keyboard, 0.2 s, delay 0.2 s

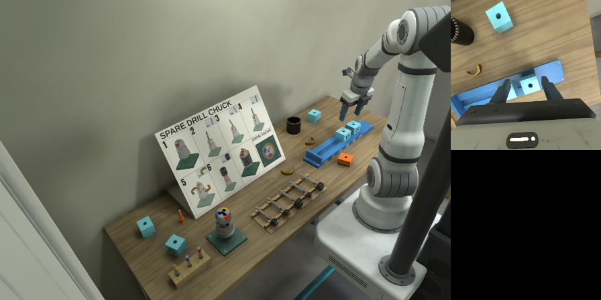R 429 699 1065, -7 98 16, 91 0 42, 66. Base. Camera 1690, -6 61 79, 100 9 0

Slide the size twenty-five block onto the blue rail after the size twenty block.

> a11 f1 w11 k2 e16
